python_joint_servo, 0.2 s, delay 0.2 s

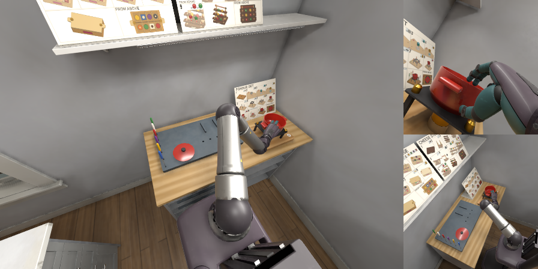R joints 26 74 -40 97 23 -63 35, 414 -565 166, 40 -71 -58, 19 -56 81, 52, tips 14 13 124, 24 80 125, 6 80 125, -9 39 61, -21 40 55. Torso joints 810. Base. Camera 14 121 833, 60 -26 -76, -39 -92 0
arm.servo_j([0.449, 1.294, -0.702, 1.693, 0.401, -1.102, 0.613])
arm.gripper.move(0.052)
arm.move_thumb(0.014, 0.013, 0.124)
arm.move_index(0.024, 0.080, 0.125)
arm.move_middle(0.006, 0.080, 0.125)
arm.move_ring(-0.009, 0.039, 0.061)
arm.move_little(-0.021, 0.040, 0.055)
torso.move(0.810)
base.move(0.000, 0.000, 0.000)

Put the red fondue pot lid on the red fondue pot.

arm.servo_j([0.446, 1.278, -0.708, 1.701, 0.392, -1.095, 0.614])
arm.gripper.move(0.057)
arm.move_thumb(0.015, 0.010, 0.124)
arm.move_index(0.024, 0.083, 0.125)
arm.move_middle(0.006, 0.083, 0.125)
arm.move_ring(-0.010, 0.040, 0.065)
arm.move_little(-0.021, 0.040, 0.058)
